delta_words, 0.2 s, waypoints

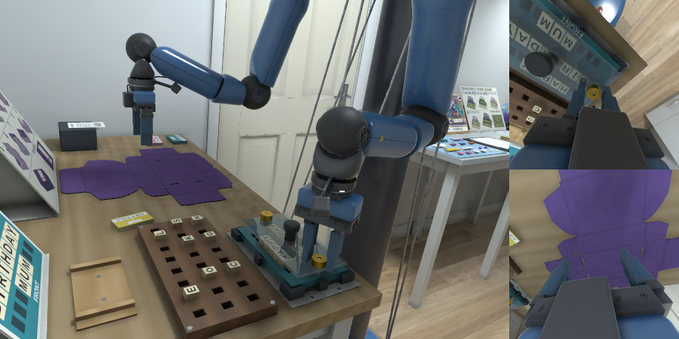R -281 257 936, 0 100 0, -47 0 88, 94. L 143 332 524, 0 100 0, 85 0 -53, 33. Base. Camera 369, 3 33 94, 100 -9 0

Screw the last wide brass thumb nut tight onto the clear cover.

R right 0 L right 1 up 19 open 27
